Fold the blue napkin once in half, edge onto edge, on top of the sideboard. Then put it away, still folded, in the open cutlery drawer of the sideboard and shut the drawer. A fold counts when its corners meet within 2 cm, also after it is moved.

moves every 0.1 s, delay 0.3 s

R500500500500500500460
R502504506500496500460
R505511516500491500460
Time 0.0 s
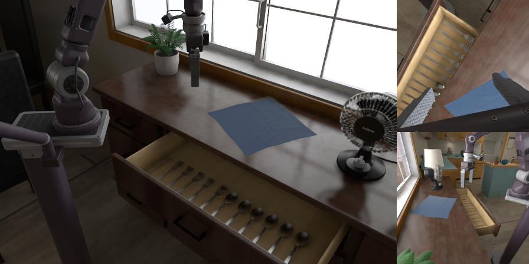C535 R496618495500600500492500600110e447522471

R507518525500485500500
R509522531500482500500
R510523533501481500460
R510524534501480500460
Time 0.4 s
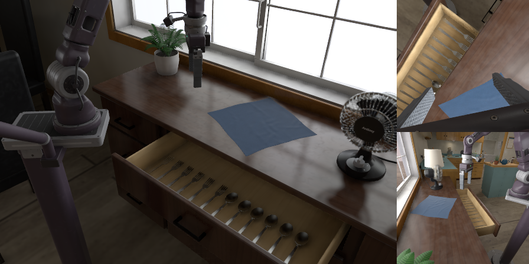C535 R498622501500600500480500598094e450525475

R511523533501480499500
R511523533501480499500
R510524533501480499500
R509526531501480499500
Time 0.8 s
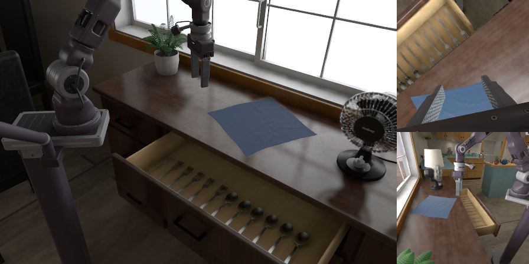C535 R501631513499600499457500590060e456532482

R508527527500481500500
R507527523500482500500
R506528519501483499500
R506530517501483499500
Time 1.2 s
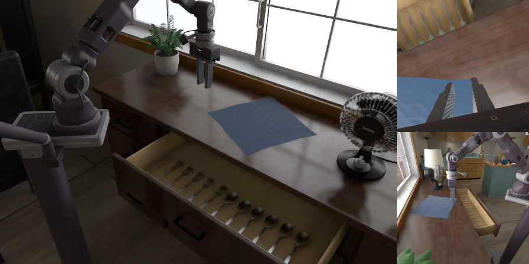C535 R506643527500600499430500572032e465545492

R505531515501484500500
R505530515501484500500
R504528513501485499500
R503525512500487499500
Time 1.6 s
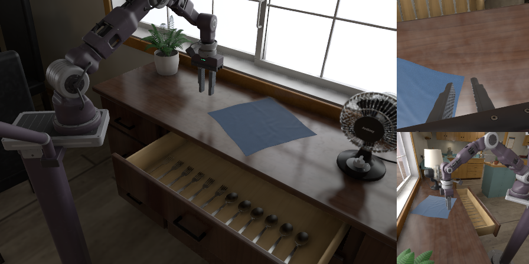C535 R508655535500600500415500553032e470557497

R503517508500491500500
hold
hold
hold
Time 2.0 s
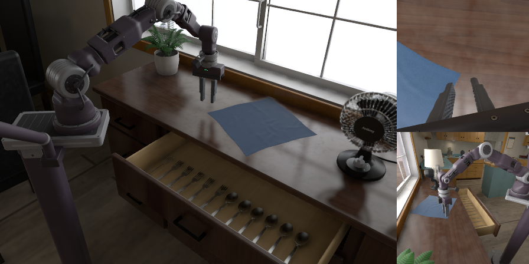C535 R509666539500600499407500536032e473566501

R500501499
R500508494500498500500
R500516489500496500500
R500519490500496500500
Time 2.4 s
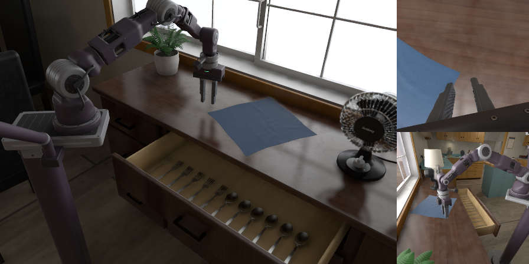C535 R510666539500600500406500535032e473567500

R500518494
R500516497
R500514499
R500509500
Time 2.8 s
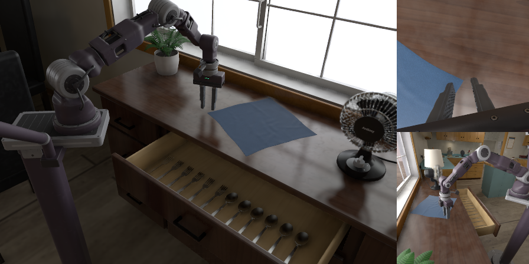C535 R510673536500600500405500531032e475569500

hold
hold
R500503500500500500468
hold
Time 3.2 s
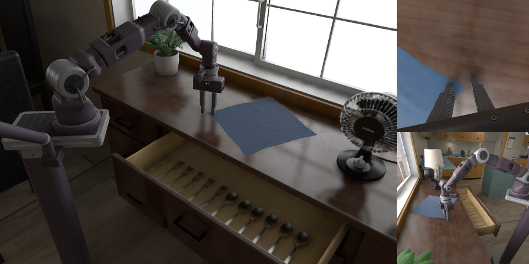C535 R510676536500600500405500531032e475571500

hold
hold
hold
hold
hold
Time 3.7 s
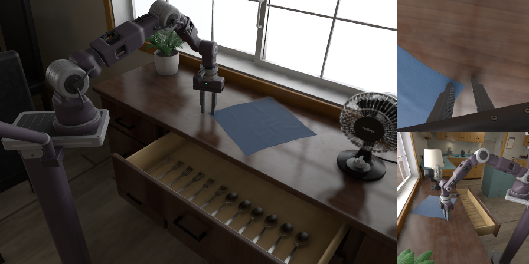C535 R510676536501600500405501531024e475571501

hold
hold
R498502500
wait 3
R486498497
R472495494
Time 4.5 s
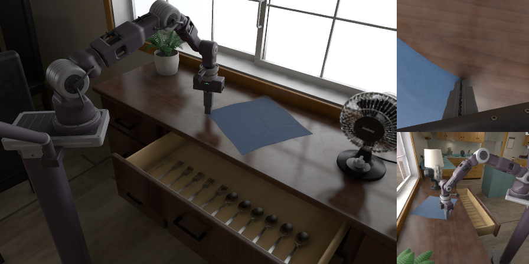C535 R510676536501600500405501531002e475571501

R464493493500499500500
R460494492500498501500
R455496491500496501500
R451497490500494501500
R448498489499494500500
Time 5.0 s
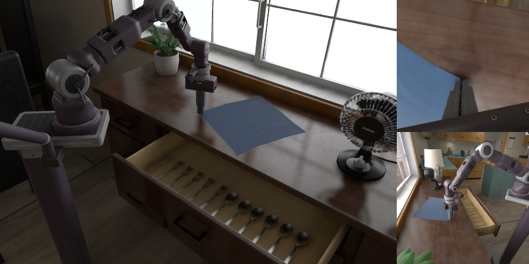C535 R501675534501600500405501531002e470563501

R448499489499494500500
R448499489499494501500
R449499489500494501500
R452495491500493501500
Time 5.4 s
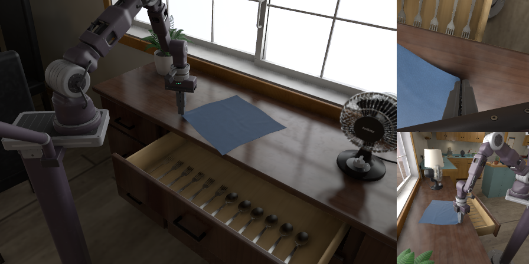C535 R478673529501600500403501523002e455551506

R460489493499492501500
R483480499499489501500e498481485
R508472507500486501500
R525470512500484501500
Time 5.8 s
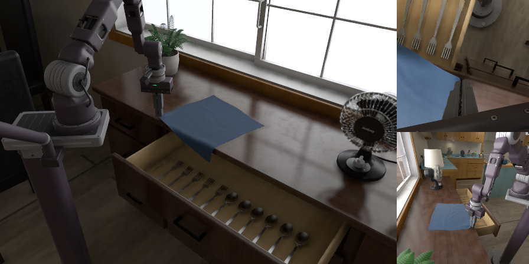C535 R460672525501600501401501515002e443547509

R531471514500482500500
R533473515500482500500
R533474517500482500500
R534477519500482500500
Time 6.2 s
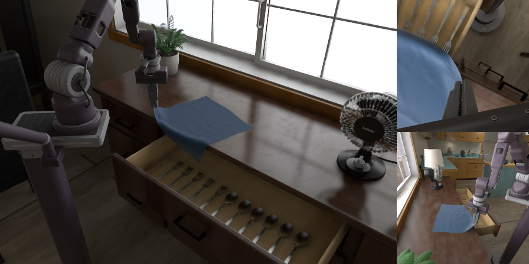C535 R459662527500600500400500496002e447540500

R534478520501482499500
R535479520501483499500
R534480520500483500500
R529483518500485500500
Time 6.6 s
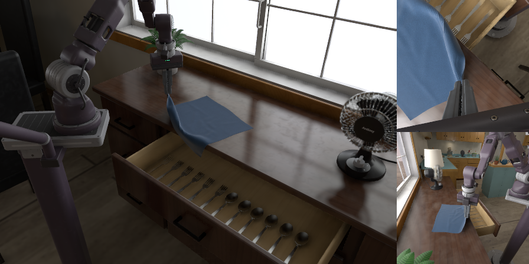C535 R474650535500600499406499467002e460541491

R523487514500488499500
R513493508
R505498503501498500500
hold
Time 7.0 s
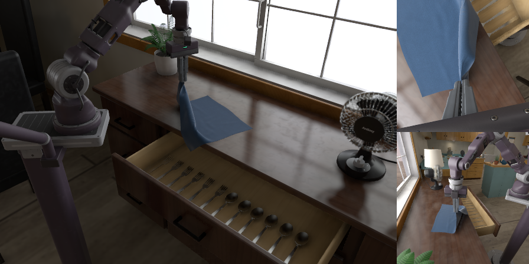C535 R487642543500600500415500447002e466547491

R500500500500500500500
hold
hold
hold
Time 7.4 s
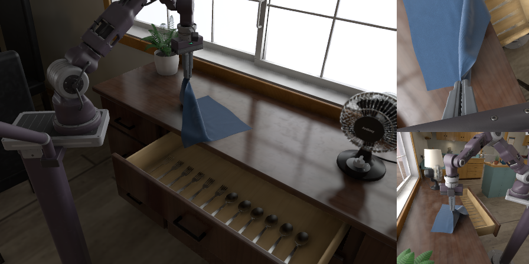C535 R489641544500600500418500443002e467547491

hold
R510506508500494500500
R521513516500489500500
R527519521500485500500
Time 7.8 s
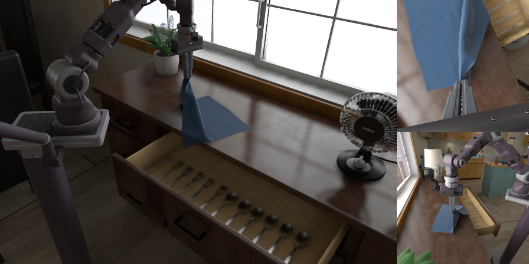C535 R489641544500600500417500444002e467547492

R530520524501483499500
R529522522502484498500
R525523518503486497500
R521524515504488495500
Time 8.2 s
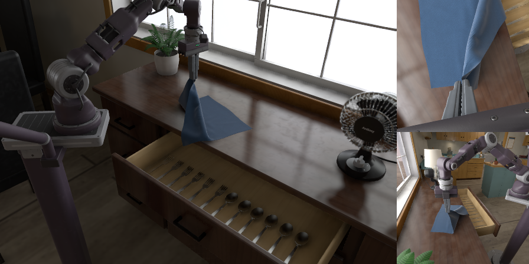C535 R496645549499600499426499433002e471557496

R519524513505490494500
R518524512506491493500
R516524511506490494500
R510519510505490495500
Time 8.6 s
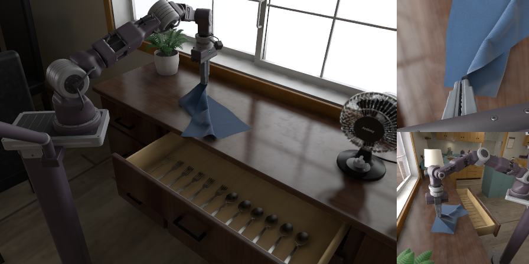C535 R507655557502600502441503419002e474573503

R504514510504491496500
R499510509502491497500
R495508508500491498500
R494506508500491498500
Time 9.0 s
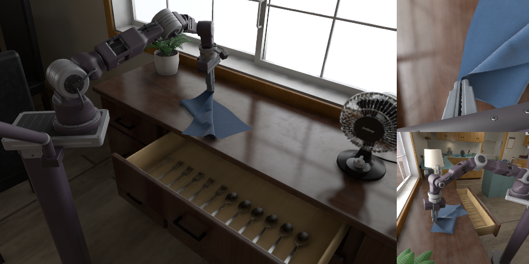C535 R513664561509599510453513413002e476579503

R494506508500491498500
R495508507501492499500
R495509507501492499500
R496512507501494498500
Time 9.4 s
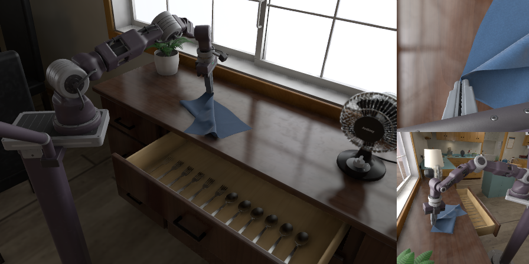C535 R511668565511598513467516407002e475581504

R497514506501495498500
R499510504
hold
hold
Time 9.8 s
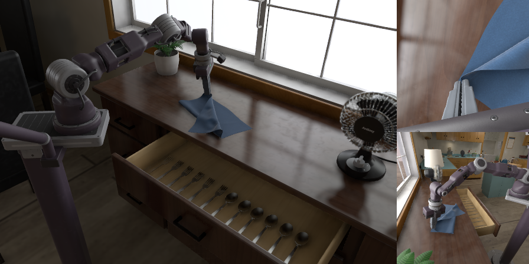C535 R509672568512598515476518404002e474584506

hold
R500500500500500500528
hold
hold
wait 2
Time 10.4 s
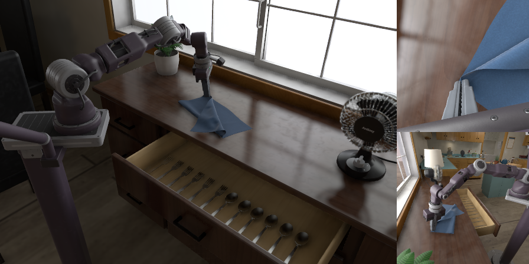C535 R509674568512598516478518404002e474585506

hold
R501499505501499499500
R503498513504499497500
R504494518506499495500
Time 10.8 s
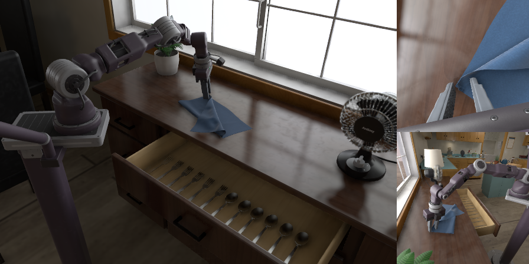C535 R509674568512598516478518404030e474585506

R504487518507500495500
R502480507505503497500
R497477486501508501500
R492479465498513504500
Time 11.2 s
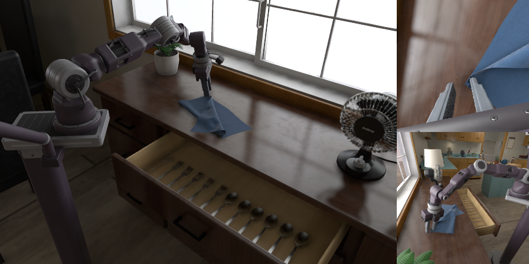C535 R510672574517596522480525405030e473585507

R489483452497516506500
R487487447497517506500
R487488445496518507500
R487490446496518507500
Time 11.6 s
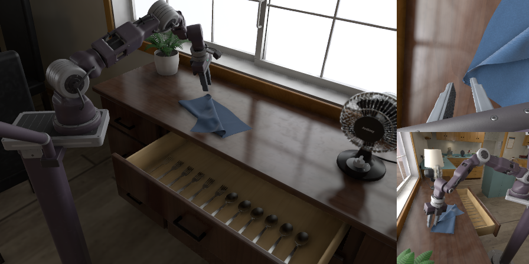C535 R509664566518596521468526409030e473572503

R487492448496517507500
R487497449496517506500
R487503453496516506500
R488508455496515506500
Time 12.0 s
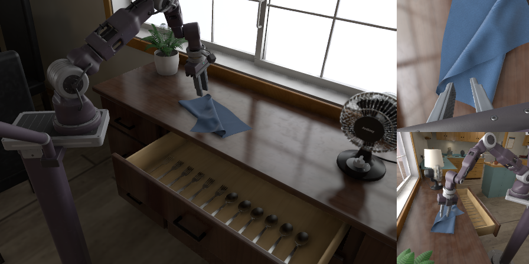C535 R504659544514598514444519419030e472555493

R489510456496515506500
R489510455496515506500
R488510456496514506500
R489509460497513505500
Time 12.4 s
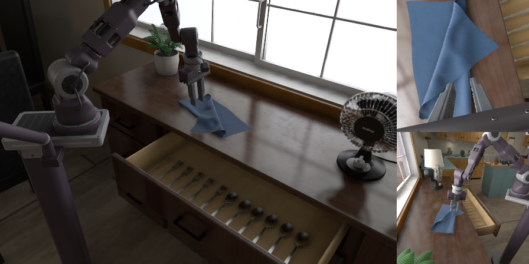C535 R498661523508600506424510436030e471546485

R491507466497512504500
R494505476498509503500
R497502489
R499501497
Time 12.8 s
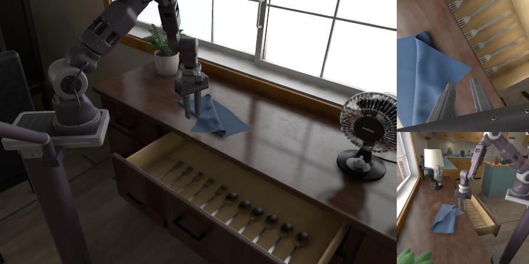C535 R494664508502600502414503449030e471544482

hold
R500500500
R500505500
R500515501
R500520501
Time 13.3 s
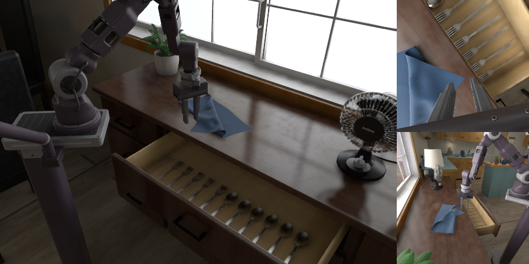C535 R493665503500600501411501454030e472543480

R499519501
R499517500
R500515500
R500512500
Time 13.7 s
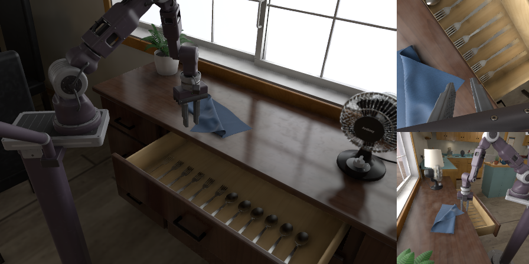C535 R493671504500600500411500454030e473548484

hold
hold
R500502500499500501470
hold
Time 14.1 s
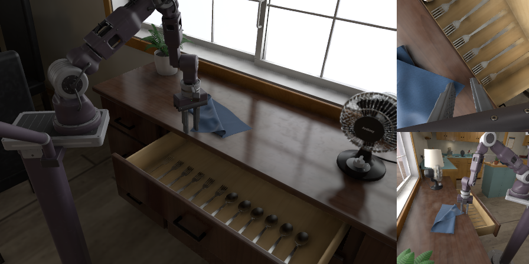C535 R493676504500600500411501454030e474551487

R500503500500500500500
hold
hold
hold
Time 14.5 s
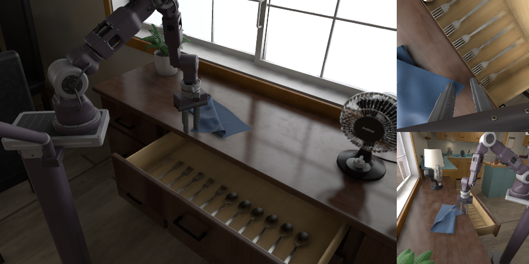C535 R493676504500600500411500454024e474551487

hold
hold
R499502500
hold
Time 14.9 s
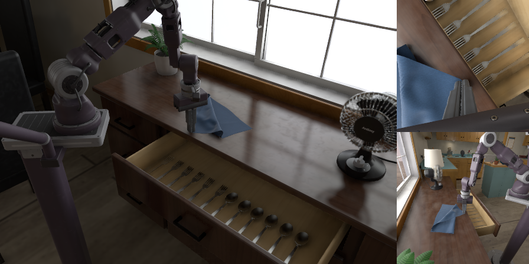C535 R493676504501600500411501454000e474551488

hold
hold
hold
hold
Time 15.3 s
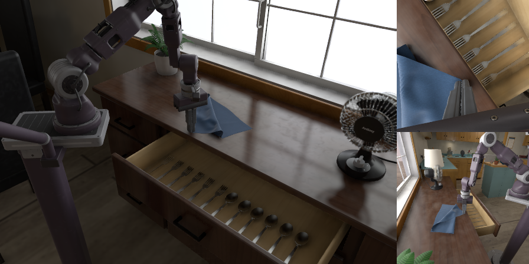C535 R493676504501600500411501454000e474551488

R501495500
R502488500
R504484500
R504485500
R502491500
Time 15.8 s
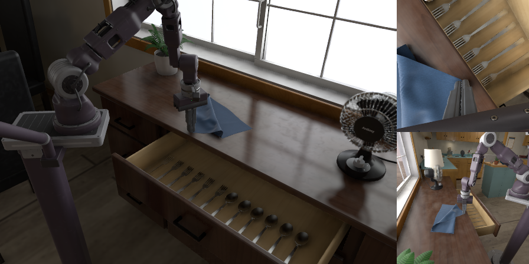C535 R493675504500600500411500454000e474551487

hold
hold
hold
R510490501500504500500
